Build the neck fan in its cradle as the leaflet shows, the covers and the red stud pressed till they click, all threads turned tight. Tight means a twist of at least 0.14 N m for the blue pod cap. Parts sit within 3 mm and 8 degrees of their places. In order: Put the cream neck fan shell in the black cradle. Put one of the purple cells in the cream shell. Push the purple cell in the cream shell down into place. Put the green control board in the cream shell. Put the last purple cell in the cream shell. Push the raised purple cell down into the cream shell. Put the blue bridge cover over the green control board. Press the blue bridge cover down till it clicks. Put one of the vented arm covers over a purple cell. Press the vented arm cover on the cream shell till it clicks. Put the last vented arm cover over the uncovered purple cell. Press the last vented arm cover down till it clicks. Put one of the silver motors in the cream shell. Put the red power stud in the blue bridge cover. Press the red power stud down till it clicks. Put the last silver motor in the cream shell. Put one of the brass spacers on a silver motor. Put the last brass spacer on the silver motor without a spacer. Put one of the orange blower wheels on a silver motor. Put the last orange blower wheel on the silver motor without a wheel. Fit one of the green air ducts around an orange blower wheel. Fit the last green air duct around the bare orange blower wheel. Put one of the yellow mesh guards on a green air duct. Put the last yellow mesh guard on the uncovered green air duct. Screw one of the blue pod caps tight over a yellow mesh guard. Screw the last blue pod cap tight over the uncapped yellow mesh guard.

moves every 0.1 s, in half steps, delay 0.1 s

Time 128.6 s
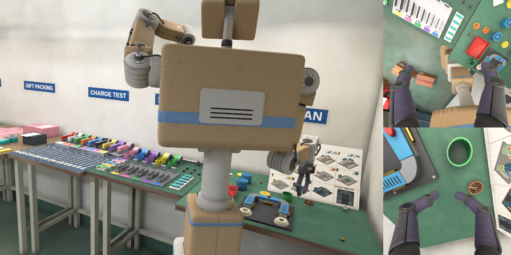C510 R632623532499600500574500567029t500477646i500523647e588572484 L484528563500600500599500511126t500575646i500426647e447453522

R608496491501506498500
R608496491501506498500
R606494493499506498500
R604496492499506498500
R598502492501506498500
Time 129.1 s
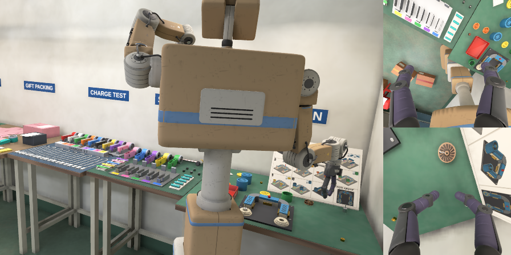C510 R665623530499600500578501563030t500477646i500523647e608570494 L484528563500600500599500511126t500575646i500426647e447453522

R587510494501506498500
R558520494501504498500
R528524496
R507516498
R499504498
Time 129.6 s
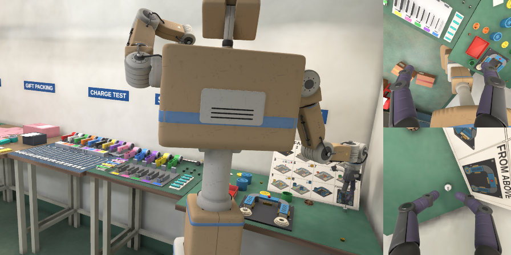C510 R683627529499600500580501560030t500477646i500523647e624563497 L484528563500600500599500511126t500575646i500426647e447453522

hold
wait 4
R497496497
hold
hold
hold
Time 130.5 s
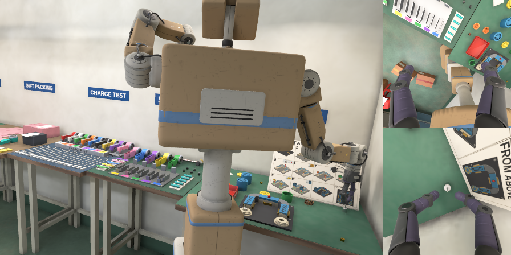C510 R684628528500600500580500560030t500477646i500523647e624563496 L484528563500600500599500511126t500575646i500426647e447453522

R498510499
R498522501
R498528499
R499528498
R499524498
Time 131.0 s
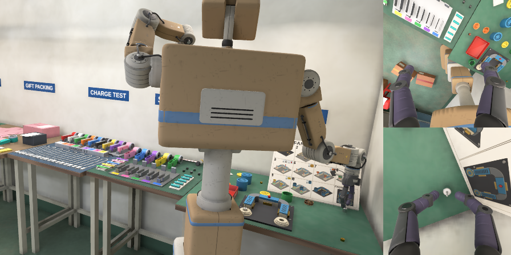C510 R684634529500600500580500560030t500477646i500523647e625563496 L484528563500600500599500511126t500575646i500426647e447453522

R499516498
R497508497
hold
hold
Rt500505500i500495500
hold
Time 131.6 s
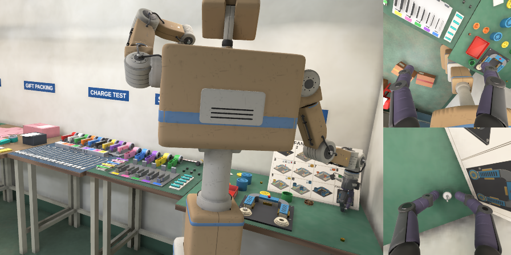C510 R684637529500600500580500560030t500477646i500523647e626563496 L484528563500600500599500511126t500575646i500426647e447453522

Rt500505500i500495500
Rt500505500i500495500
Rt500505500i500495500
Rt500502499i500497499
Rt500506497i500490496
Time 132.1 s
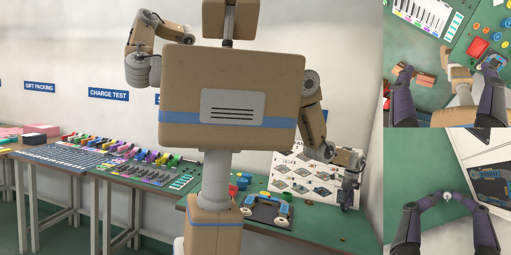C510 R684637529500600500580500560016t500484646i500516647e626563496 L484528563500600500599500511126t500575646i500426647e447453522

Rt500511495i500484493
Rt500512495i500482492
hold
hold
R499486498
R498474499
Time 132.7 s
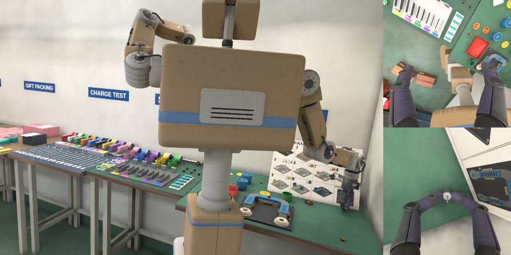C510 R684637529500600500580500560012t500486645i500514646e626563496 L484528563500600500599500511126t500575646i500426647e447453522

R492460500500502500500
R482452499
R458452503
R432458506500502500500
R412472508
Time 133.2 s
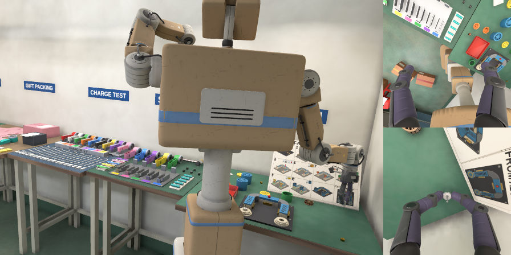C510 R680628529500600500581500559012t500486645i500514646e620565496 L484528563500600500599500511126t500575646i500426647e447453522

R402486510500502500500
R402494510
R406500509499502502500
R421510507
R441518504
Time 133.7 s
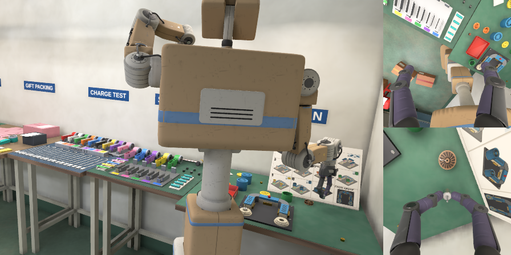C510 R656624532501600500582499557012t500486645i500514646e602571490 L484528563500600500599500511126t500575646i500426647e447453522

R468512501
hold
hold
hold
B496499496
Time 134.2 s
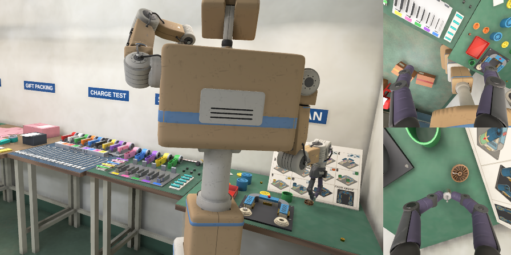C510 R648627533500600500582500557012t500486645i500514646e598572488 L484528563500600500599500511126t500575646i500426647e447453522

B485498483
B470496466
R501496490502502501500 B456495452
B448494444
B445494441
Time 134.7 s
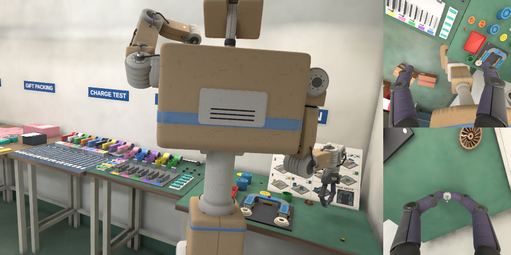C510 R655627511500600499587500549012t500486645i500514646e601572470 L494528556500600500600500502126t500575646i500426647e454452517

B449494445
B461495457
B474496471
hold
hold
